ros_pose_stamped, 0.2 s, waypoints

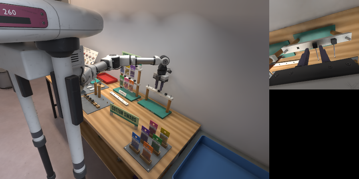R 809 -269 966, 0 0 -100, -31 -95 0, 34. Base. Camera -124 -495 1404, 81 37 -45, 46 -88 10
pose: {position: {x: 0.8093, y: -0.2690, z: 0.9658}, orientation: {x: 0.987, y: -0.158, z: -0.002, w: 0.000}}
gripper: {position: 0.0337}
base: {forward: 0.0000, left: 0.0000, turn_left: 0.000}

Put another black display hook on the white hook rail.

pose: {position: {x: 0.7592, y: -0.1894, z: 0.9801}, orientation: {x: 0.988, y: -0.158, z: -0.003, w: 0.001}}
base: {forward: -0.0001, left: 0.0001, turn_left: 0.000}
